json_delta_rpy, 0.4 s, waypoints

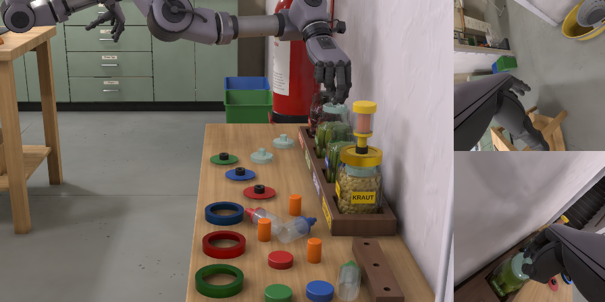R 475 -615 161, -1 -10 -99, -14 -98 10, 9, tips 14 35 123, 22 59 125, 5 59 125, -12 43 56, -28 40 51. L 274 437 180, -48 48 -73, -87 -29 39, 96, tips 15 12 123, 26 -105 124, 5 -106 125, -16 -106 122, -40 -102 103. Base. Camera -376 -1706 507, 44 84 -33, 88 -47 0

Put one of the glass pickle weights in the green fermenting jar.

{"right": {"position": {"x": -0.4, "y": 1.0, "z": -25.0}, "rotation": {"roll": -3.1, "pitch": 0.5, "yaw": 0.0}, "grip": 0.00, "thumb": {"thumb_x": 2.4, "thumb_y": 23.8, "thumb_z": -10.0}, "index": {"index_x": -1.0, "index_y": -11.0, "index_z": -4.0}, "middle": {"middle_x": 0.0, "middle_y": -12.1, "middle_z": -6.0}, "ring": {"ring_x": 0.2, "ring_y": 0.1, "ring_z": 0.0}, "little": {"little_x": 0.2, "little_y": 0.1, "little_z": -0.1}}, "left": {"position": {"x": 0.0, "y": -0.3, "z": -0.1}}, "base": {"forward": -0.1, "left": -0.1, "turn_left": 0.0}}
